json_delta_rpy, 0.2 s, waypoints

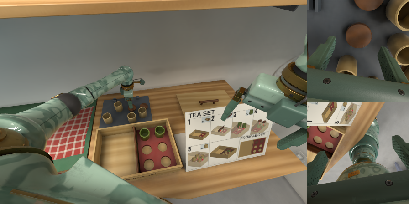R 343 -115 389, 0 1 -100, -21 -98 -1, 110. L 516 375 80, -1 0 -100, -84 -55 0, 72. Base. Head 25 48. Camera 116 33 640, 61 28 -74, 42 -91 0

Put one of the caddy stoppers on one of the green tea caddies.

{"right": {"position": {"x": -0.4, "y": -0.2, "z": 0.6}, "rotation": {"roll": -0.1, "pitch": 0.2, "yaw": 0.8}}, "left": {"position": {"x": 0.0, "y": 0.0, "z": -10.0}, "rotation": {"roll": 0.0, "pitch": 0.1, "yaw": -0.4}}, "base": {"forward": 0.4, "left": 0.4, "turn_left": -0.1}, "head": {"pan": 0.3, "tilt": -0.2}}
